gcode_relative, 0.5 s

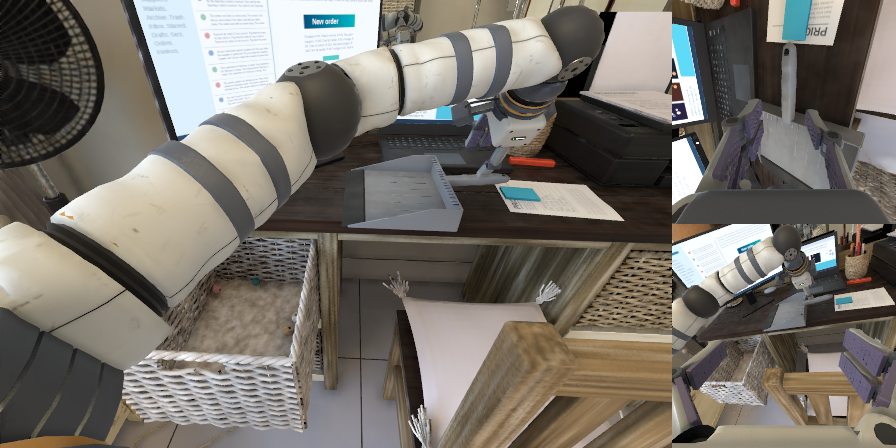R 386 -28 243, 48 83 -29, 77 -56 -30, 120. L 680 261 123, 50 37 -78, -52 -59 -62, 50. Camera 146 65 333, 54 60 -59, 74 -67 0

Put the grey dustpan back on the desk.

T2 G91 G1 X-10.7 Y-10.4 Z21.3 A0.1 B-0.2 C0.0 S50.2
